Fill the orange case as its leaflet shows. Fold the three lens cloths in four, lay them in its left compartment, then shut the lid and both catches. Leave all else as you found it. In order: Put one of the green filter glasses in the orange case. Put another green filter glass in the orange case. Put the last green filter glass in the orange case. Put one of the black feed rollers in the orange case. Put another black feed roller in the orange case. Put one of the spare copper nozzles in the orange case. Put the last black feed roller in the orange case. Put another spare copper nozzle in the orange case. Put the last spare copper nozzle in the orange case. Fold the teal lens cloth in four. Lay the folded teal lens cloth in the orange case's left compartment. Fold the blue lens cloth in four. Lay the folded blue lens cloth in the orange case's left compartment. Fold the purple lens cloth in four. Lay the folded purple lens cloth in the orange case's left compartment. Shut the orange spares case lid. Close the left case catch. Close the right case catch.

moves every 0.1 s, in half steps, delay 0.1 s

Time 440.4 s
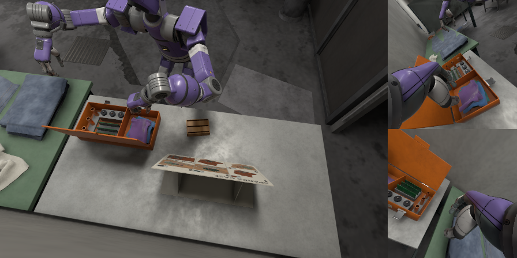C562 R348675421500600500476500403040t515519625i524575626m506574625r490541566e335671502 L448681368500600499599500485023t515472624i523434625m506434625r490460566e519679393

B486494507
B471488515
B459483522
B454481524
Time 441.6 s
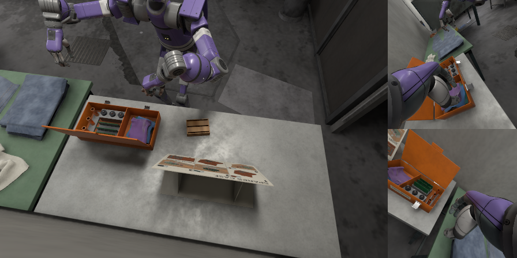C562 R355675435500600500484500401040t515519625i524575626m506574625r490541566e336671516 L460681391500600500600500493023t515472624i523434625m506434625r490460566e528679422

hold
hold
L496496496501496501500t500503500i500497500m500496500
L489492491503490503500
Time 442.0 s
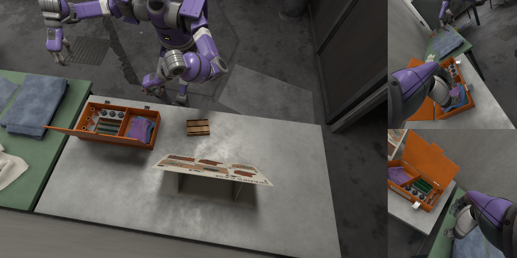C562 R355675436500600500484500401040t515519625i524575626m506574625r490541566e336671516 L460681391500600499600500493023t515472624i523434625m506434625r490460566e528679422

L481488482505486506500t500503500
L475484476507480507500
L472480469508476509500
L467478468509472510500
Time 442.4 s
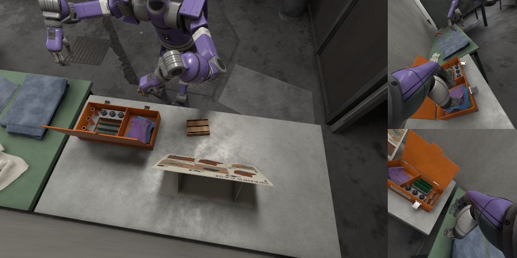C562 R355675436500600500484500401040t515519625i524575626m506574625r490541566e336671516 L456679388497600503600503503030t515475624i523431625m506431625r490460566e525677421

L466476466509472510500
L466476466509472510500
L466476466509470510500
L464476467509470510500
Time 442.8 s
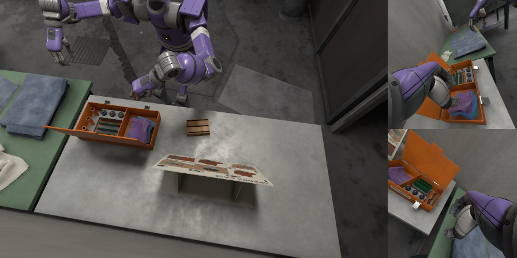C562 R355675436500600500484500401040t515519625i524575626m506574625r490541566e336671516 L449674381488599509597509524030t515476624i523431625m506430625r490460566e520675420

L466476466508472509500
L466476466508472509500
L466478466509470510500
L466476466508470512500
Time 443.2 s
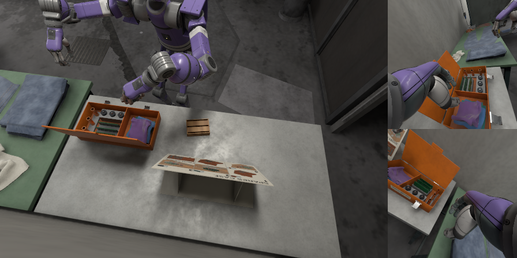C562 R355675436500600500484500401040t515519625i524575626m506574625r490541566e336671516 L441669374479597513589513545030t515476624i523431625m506430625r490460566e514671418

L464476467508470512500
L466476469509472510500
L467478468509472510500
L466478466508470509500
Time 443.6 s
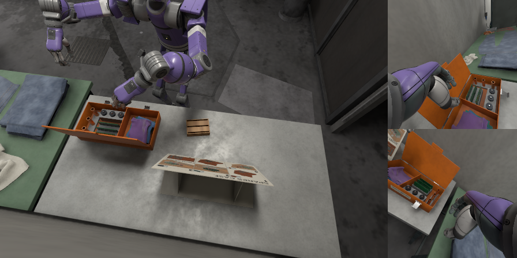C562 R355675436500600500484500401040t515519625i524575626m506574625r490541566e336671516 L434664368470594514577516562030t515476624i523431625m506430625r490460566e507667418

L466478466508470509500
L464476467508470512500
L464480467508472512500
L463482463509470510500
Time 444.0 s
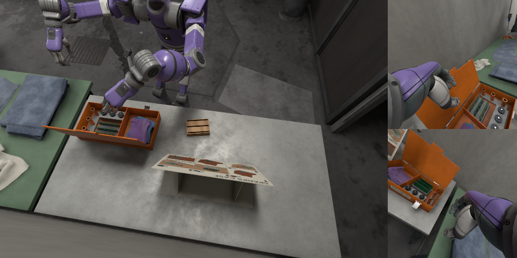C562 R355675436500600500484500401040t515519625i524575626m506574625r490541566e336671516 L426658360459590513559515579030t515476624i523431625m506430625r490460566e500663418

L456492456507470513500
L451500447501472516500
L449510439499472517500
L447514437498474515500
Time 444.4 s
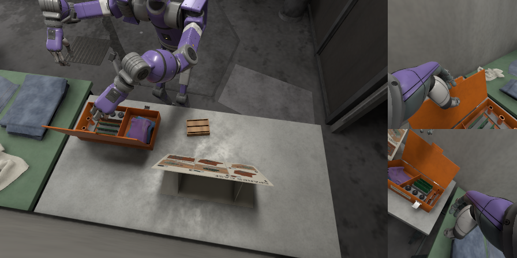C562 R355675436500600500484500401040t515519625i524575626m506574625r490541566e336671516 L417656351448585508540516590030t515476624i523431625m506430625r490460566e491658419

L454514447497478514500
L465510459497482511500
L478506474498488507500e439446537
L489504488e456460529
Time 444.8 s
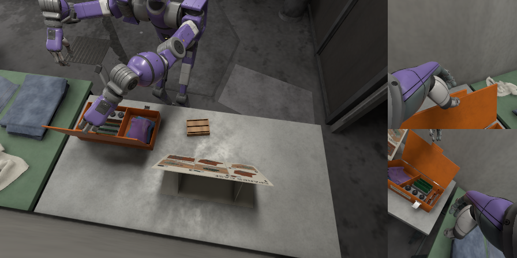C562 R355675436500600500484500401040t515519625i524575626m506574625r490541566e336671516 L407659339439580499524519595030t515476624i523431625m506430625r490460566e477651424

Le484486512
hold
L500502497500498500500
hold
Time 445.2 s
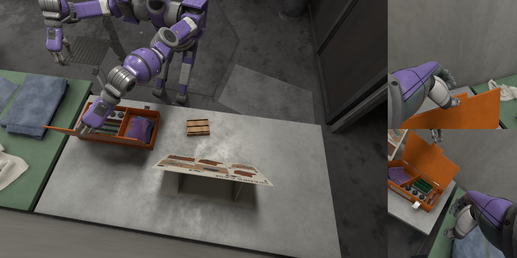C562 R355675436500600500484500401040t515519625i524575626m506574625r490541566e336670516 L406659338439579497521520596030t515476624i523431625m506430625r490460566e472646428

hold
hold
hold
Le510508493
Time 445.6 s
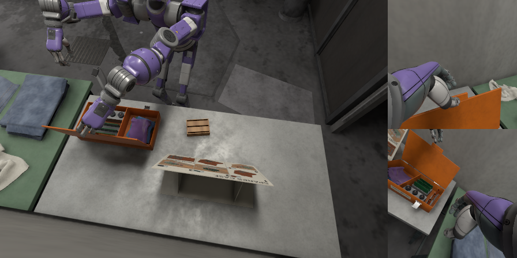C562 R355675436500600500484500401040t515519625i524575626m506574625r490541566e336671516 L406659338439579496520520596030t515476624i523431625m506430625r490460566e472646428

L500506500e533528480
L501512499e541536476
Re500500500 L501512499500498503500e532526481
L501510499
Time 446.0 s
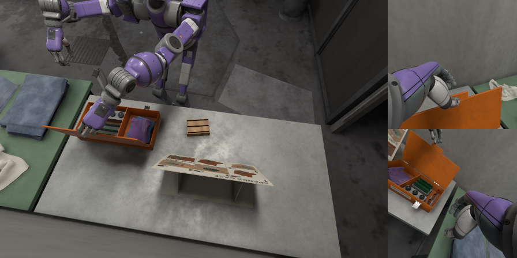C562 R355674436500600499484500401040t515519625i524575626m506574625r490541566e336670517 L405660338438579496520520596030t515476624i523431625m506430625r490460566e477650424

L503518500
L499506501
L500516500500498500500
L500514500
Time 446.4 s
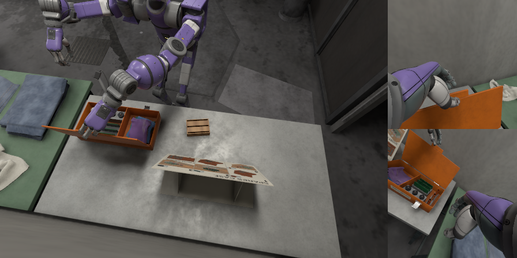C562 R355675436500600500484500401040t515519625i524575626m506574625r490541566e336670516 L406663338438578496519520596030t515476624i523431625m506430625r490460566e480653423

L500512500
L500510500500500503500
L500512500
L500512500500498500500
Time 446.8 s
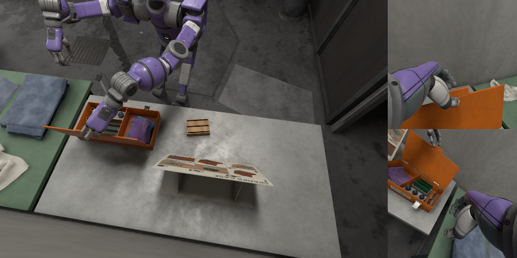C562 R355675436500600500484500401040t515519625i524575626m506574625r490541566e336671516 L406666338437578495518521596030t515476624i523431625m506430625r490460566e483656421

L500512500500498500500
L500512500
L503512500500498503500
L501512501
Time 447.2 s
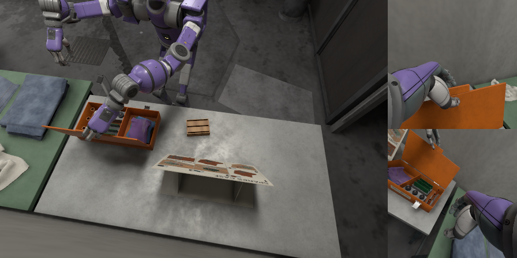C562 R355675436500600500484500401040t515519625i524575626m506574625r490541566e336671516 L406668337437577494517521596030t515476624i523431625m506430625r490460566e484658421

L500512500
hold
hold
hold
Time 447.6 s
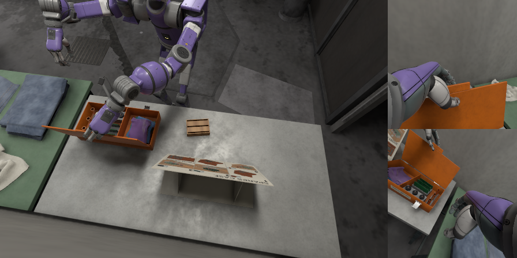C562 R355675436500600500484500401040t515519625i524575626m506574625r490541566e336671516 L406670338436577494516521596030t515476624i523431625m506430625r490460566e486660420

L501498507497500500500t500498500i500501500
L502496514t500494500i500505500m500504500
L505496526494498500500e546508490
L504494534493498501500i500501500m500504500
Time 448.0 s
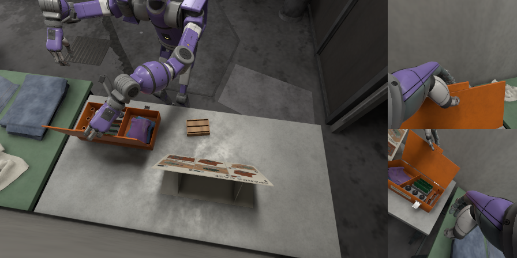C562 R355675436500600500484500401040t515519625i524575626m506574625r490541566e336671516 L406670339436577492515523596025t515472624i524433626m506432625r490460566e489661419

L507496543491500502500i500502499m500500499
L507496548490502501500t501493498i500505499m500502499r500500498
L507498548490502501500t501487496i499509498m500505498r500500497
L507500548489500502500t501486495i499509498m500506498r500500497
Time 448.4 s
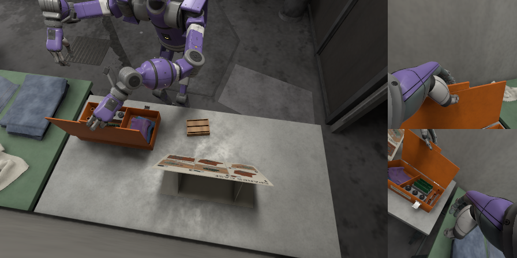C562 R355675436500600500484500401040t515519625i524575626m506574625r490541566e336671516 L407668348436575486515530594016t516467624i524436625m506435624r490460565e500664418

L506504551489500502500t501491497i499505498r500500497
L506506551489502502500t499511503i501497501m500498502r500500503
L505506550490502501500t499514504i501496501e535514503
L505510547490502501500t499514504i501496502e530512503
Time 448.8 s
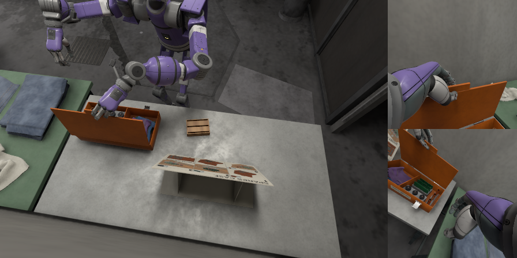C562 R355675436500600500484500401040t515519625i524575626m506574625r490541566e336671516 L409669359434573480514538591010t516463623i523439625m506438624r490460564e509669418

L504512543490500501500t500504501i500499501
L506512536493500501500t500499500
L503508527496500501500
L502506517496500501500
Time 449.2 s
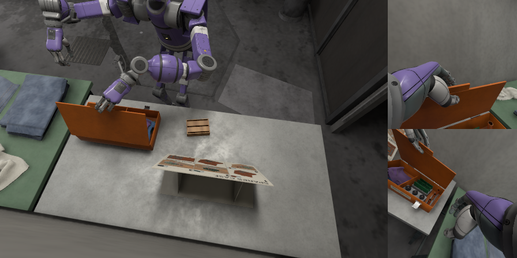C562 R355675436500600500484500401040t515519625i524575626m506574625r490541566e336671516 L410671367434571475514544589020t515471625i524436626m506437625r490460566e515672419

L501504510
hold
hold
Lt500498499
hold
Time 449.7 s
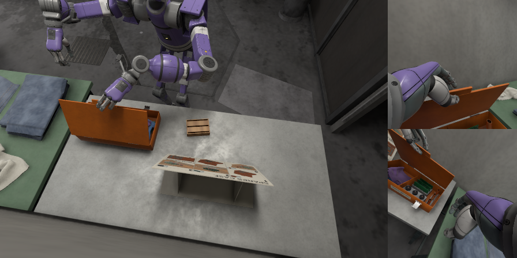C562 R355675436500600500484500401040t515519625i524575626m506574625r490541566e336671516 L410672369434570474513546588019t515470624i524436626m506437625r490459566e516674419

hold
L501502507
L502508517496502501500t500498500
L502514528493502501500t500499500
L504520537490500501500
L505528544489500500500
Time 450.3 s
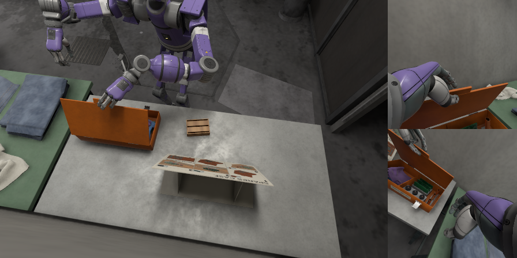C562 R355675436500600500484500401040t515519625i524575626m506574625r490541566e336671516 L410673372433569472514548587018t515469624i524436626m506437625r490459566e517676419

L505532547487500501500e517530509
L504536548486500502500e517530509
L505540547486500502500
L504546545487502501500
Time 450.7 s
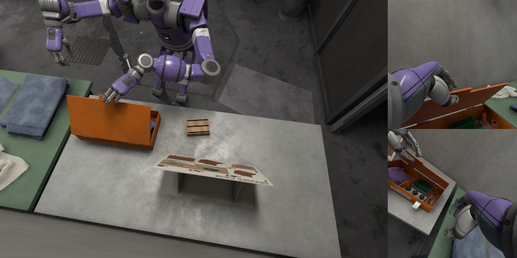C562 R355675436500600500484500401040t515519625i524575626m506574625r490541566e336671516 L411680382433565466513556582018t515470624i524436626m506437625r490459566e521682421

L504546543489500502500
L504548537487500504500t501499500
L503550535486500502500
L503552530486500502500e508540520
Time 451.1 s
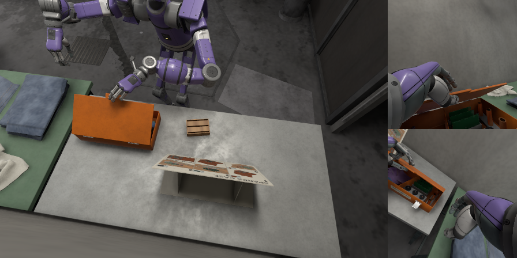C562 R355675436500600500484500401040t515519625i524575626m506574625r490541566e336671516 L412689391431561460512564576019t514470624i524436626m506437625r490460566e523692425

L502554528486500502500
L502556526486500502500
L500558524487500501500
L499550517489502502500t502498500
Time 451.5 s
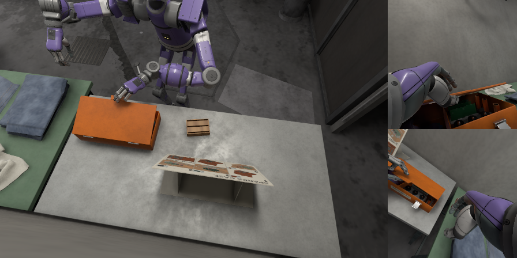C562 R355675436500600500484500401040t515519625i524575626m506574625r490541566e336670516 L413701397431555454511572569019t514471624i524436626m506437625r490459566e524701429

L499544514491502502500t502497500e505528517
L501536510493500501500e502520511
L500524506493500501500e500514508
hold
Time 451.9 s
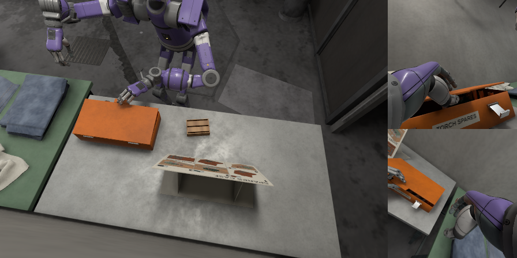C562 R355675436500600500484500401040t515519625i524575626m506574625r490541566e336671516 L413709399430551451511576564019t515470625i524436626m506437625r490459566e525708433

L500504500
L500500500
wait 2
L500500500t501498499
L500504500
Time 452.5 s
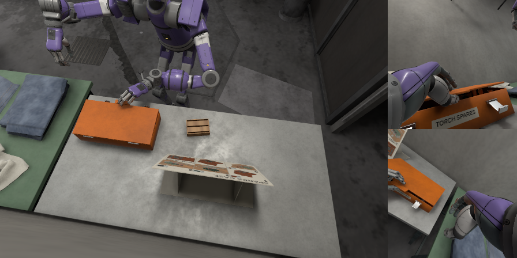C562 R355675436500600500484500401040t515519625i524575626m506574625r490541566e336671516 L413712400429550449511578562018t515470625i524436626m506437625r490459566e525709434

L500508500499498501500
L499510501
L500512503497498500500
L501512501497500500500t501499500
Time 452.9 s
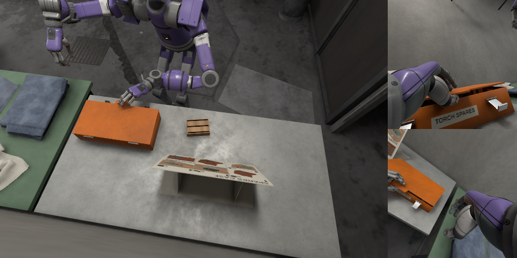C562 R355675436500600500484500401040t515519625i524575626m506574625r490541566e336671516 L413713400430549448509579561018t515469624i524436626m506437625r490459566e525710435

L501512501
L500512500499500501500
L500512500497500500500
L500512500497500500500
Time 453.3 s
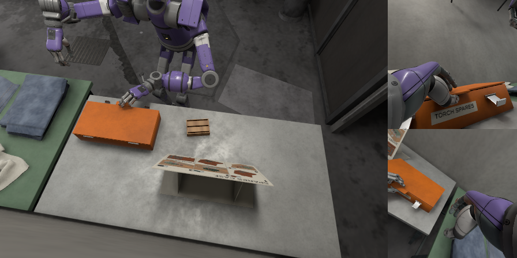C562 R355675436500600500484500401040t515519625i524575626m506574625r490541566e336671516 L413716400429547447509580560018t515470624i524436626m506437625r490459566e525712436

L501510501497500500500
L499508501t499500500
L499508501t499501500
L500500500500500500500m500502500r500501500
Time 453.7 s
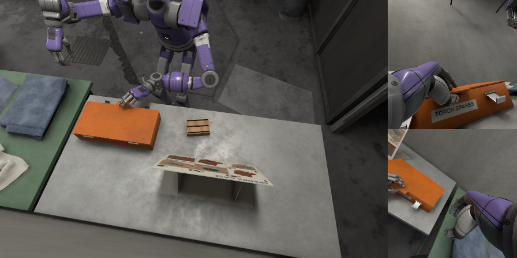C562 R355675436500600500484500401040t515519625i524575626m506574625r490541566e336671516 L413717400429546446509581558019t515469624i524436626m506435626r490459566e525713437

hold
L499500499
Lm500502499
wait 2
L499502501
L501500507t500506500i500494499m500496499
L502500514t500512500i500489499m500488499
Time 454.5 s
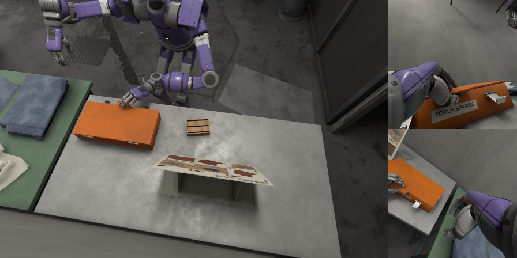C562 R355675436500600500484500401040t515519625i524575626m506574625r490541566e336671516 L413717400429546446509581558019t515470624i524436626m506436625r490460566e525713437

L502500523t500516500i500484500m500482500
L505498528t500518500i500483500m500481501
L507496531499498499500t500518500i500482500m500483501
L512498527497496500500t500514500i500486500m500488500
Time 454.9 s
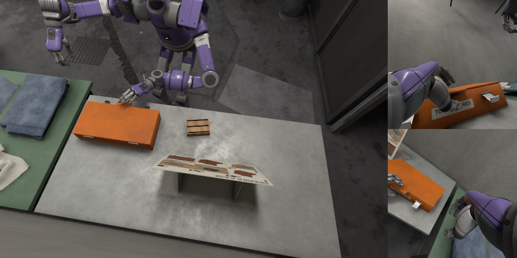C562 R355675436500600500484500401040t515519625i524575626m506574625r490541566e336671516 L414717405430546446509581558056t515488624i524418625m507416625r490460566e525714438

L513500520493494498500i500492500m500493500e504504504
L517502512490492495500t500504500
L517500506490490495500
L518502505490490495500
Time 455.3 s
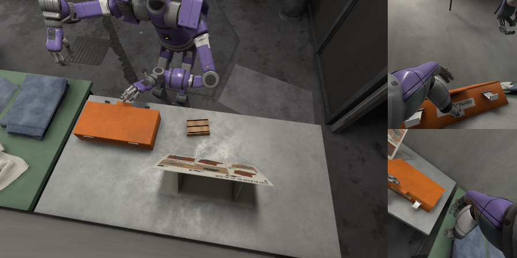C562 R355675436500600500484500401040t515519625i524575626m506574625r490541566e336671516 L417716409433545440508584554078t515500624i524407626m507407625r490460566e526715440

L518502505489490497500
L520502504487490495500
L520502504489490494500
L521502499490490495500
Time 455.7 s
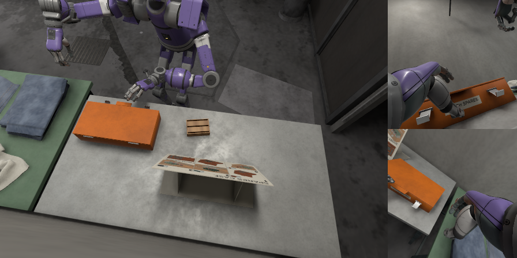C562 R355675436500600500484500401040t515519625i524575626m506574625r490541566e336671516 L422717409440542432507588547078t515500624i524407625m507407626r490460566e527717441

L526504498493492498500
L531506496496494498500
L536506494
L539508492e537482501
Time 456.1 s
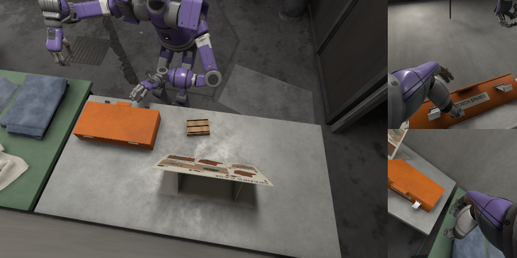C562 R355675436500600500484500401040t515519625i524575626m506574625r490541566e336671516 L428717409444540427507590544078t515500624i524407625m507407626r490460566e531717443

L541508489e540478502
L543508488e541478506
L539508489e536482510
L533506491e531484507
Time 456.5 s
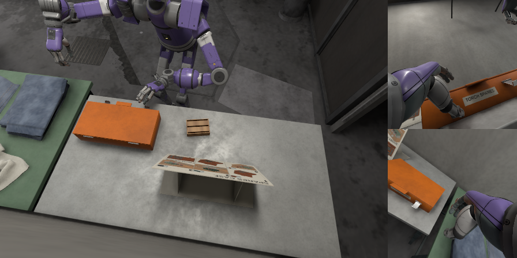C562 R355675436500600500484500401040t515519625i524575626m506574625r490541566e336671516 L437719407444540427507590544078t515500624i524407625m507407626r490460566e539714444

L524504494
L519504496
hold
hold
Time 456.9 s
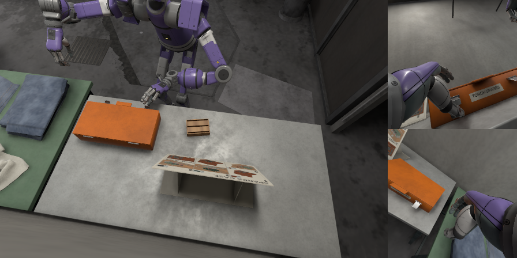C562 R355675436500600500484500401040t515519625i524575626m506574625r490541566e336671516 L441720405444540427507590544078t515500624i524407625m507407626r490460566e544711446

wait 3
L500500497
L500500494
L499500493497500500500
L499500490
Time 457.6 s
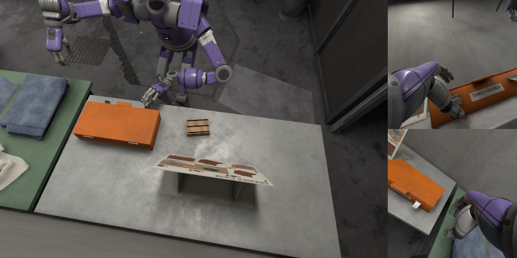C562 R355675436500600500484500401040t515519625i524575626m506574625r490541566e336671516 L441720405444540427507590544078t515500624i524407625m507407626r490460566e544711446

L499500490500500500500
L499500487
L499500487
L498500489
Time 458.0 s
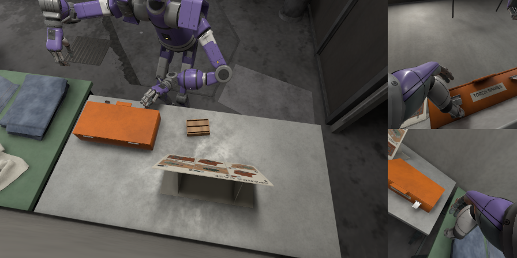C562 R355675436500600500484500401040t515519625i524575626m506574625r490541566e336671516 L441720403444539427507590543078t515500624i524407625m507407626r490460566e544710445

L498498489
L498498489
L499500487
L498500489
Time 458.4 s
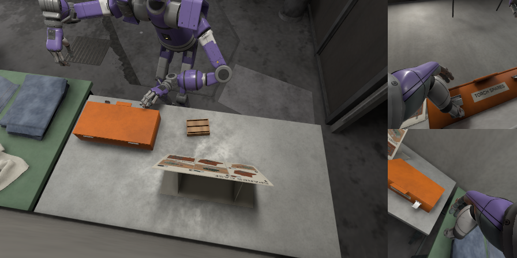C562 R355675436500600500484500401040t515519625i524575626m506574625r490541566e336671516 L441720400444539427507590543078t515500624i524407625m507407626r490460566e544710445

L499500490
L499500490
L499498490
L498496489
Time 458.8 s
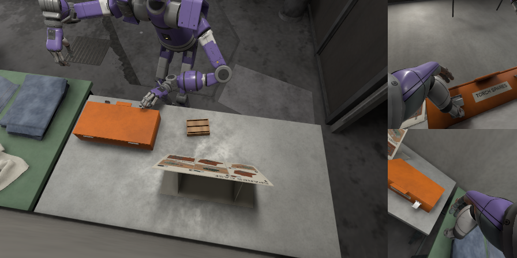C562 R355675436500600500484500401040t515519625i524575626m506574625r490541566e336671516 L441720398444539427507590543078t515500624i524407625m507407626r490460566e543710444

L499494490
L500492494t500499500
L501488499
L500486500497500500500t500496500e500490494
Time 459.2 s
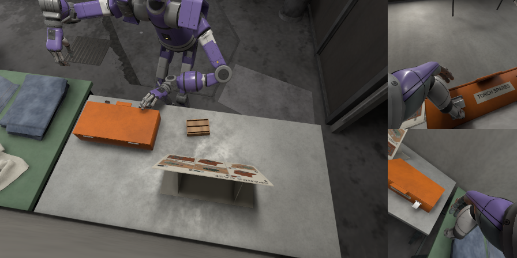C562 R355675436500600500484500401040t515519625i524575626m506574625r490541566e336671516 L440719396444540427507590544081t515502624i524407625m507407626r490460566e543709444

L500486500t500495501
L500488500t500495501
L500490500
L500488500t499497500
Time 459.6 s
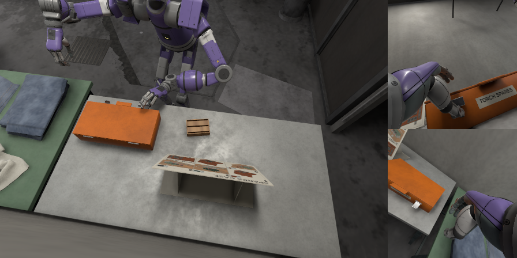C562 R355675436500600500484500401040t515519625i524575626m506574625r490541566e336671516 L440716396444539427507590542078t515500624i524407625m507407626r490460566e543708443

L500488500
L500488500t499499500
L499488499
L500488497t499500500
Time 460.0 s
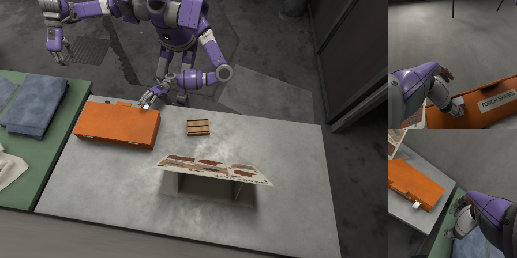C562 R355675436500600500484500401040t515519625i524575626m506574625r490541566e336671516 L440714396444539427507590543076t515498625i524407625m507407626r490460566e544707442

L500488497
L499488496t500499500
L499490496t500499500
L499490496t501499500
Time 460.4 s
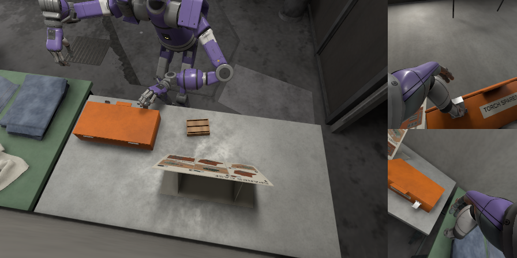C562 R355675436500600500484500401040t515519625i524575626m506574625r490541566e336670516 L440711396444539427507590542078t514499624i524407625m507407626r490460566e544706442

L499490493
L499490493t501499500
L499494493
L499494493
